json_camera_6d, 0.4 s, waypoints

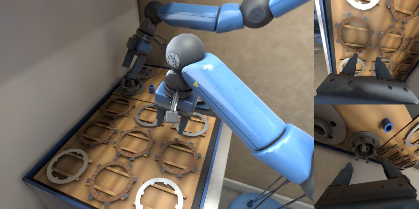R -106 -136 773, -44 80 40, 38 57 -73, 84. L 39 55 547, -7 69 72, -92 -33 22, 52. Base. Camera 476, -6 -77 -64
{"right": {"position": [-0.106, -0.136, 0.773], "rotation": [0.814, 0.167, 0.556, 0.380, 0.571, -0.728], "gripper": 0.084}, "left": {"position": [0.039, 0.055, 0.547], "rotation": [-0.392, 0.648, -0.653, -0.917, -0.330, 0.223], "gripper": 0.052}, "base": [0.000, 0.000, 0.000]}

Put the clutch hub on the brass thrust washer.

{"right": {"position": [-0.104, -0.109, 0.795], "rotation": [0.814, 0.168, 0.556, 0.379, 0.571, -0.728], "gripper": 0.084}, "left": {"position": [0.039, 0.055, 0.547], "rotation": [-0.392, 0.648, -0.653, -0.917, -0.331, 0.223], "gripper": 0.052}, "base": [0.000, 0.000, 0.000]}
